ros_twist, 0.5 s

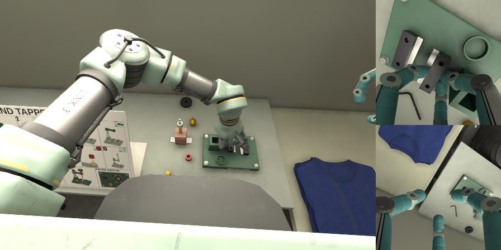R 360 -393 350, 0 0 -100, 0 100 0, 45, tips 0 -31 147, 26 15 146, -26 15 146. L 424 -134 56, 1 -16 -99, -84 53 -9, 13, tips 0 12 143, 22 -12 147, -7 1 144. Base. Head 3 56. Camera 98 0 647, 55 3 -83, 5 -100 0

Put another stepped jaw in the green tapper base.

right_twist: {linear: {x: 0.000, y: 0.000, z: 0.000}, angular: {x: 0.00, y: 0.00, z: 0.00}}
right_gripper: {position: 0.045}
right_thumb: {thumb_x: 0.000, thumb_y: 0.000, thumb_z: 0.000}
right_index: {index_x: 0.000, index_y: 0.000, index_z: 0.000}
right_middle: {middle_x: 0.000, middle_y: 0.000, middle_z: 0.000}
left_twist: {linear: {x: -0.001, y: 0.000, z: -0.012}, angular: {x: 0.00, y: 0.00, z: 0.00}}
left_gripper: {position: 0.000}
left_thumb: {thumb_x: 0.000, thumb_y: 0.000, thumb_z: 0.000}
left_index: {index_x: 0.000, index_y: 0.000, index_z: 0.000}
left_middle: {middle_x: 0.002, middle_y: -0.003, middle_z: -0.001}
cmd_vel: {linear: {x: 0.000, y: 0.000}, angular: {z: 0.000}}
head: {pan: 0.00, tilt: 0.00}
